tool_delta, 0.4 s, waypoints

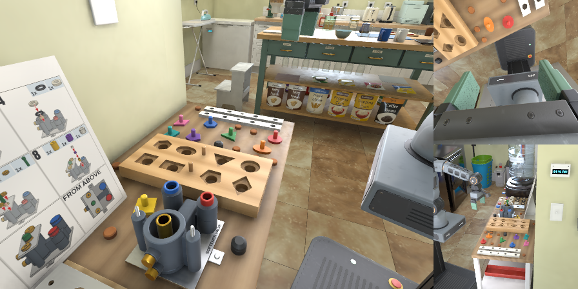R 195 67 600, 0 100 0, 60 0 80, 94. Base. Camera 380, 1 54 84, 100 -2 0

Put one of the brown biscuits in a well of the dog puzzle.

B508500512
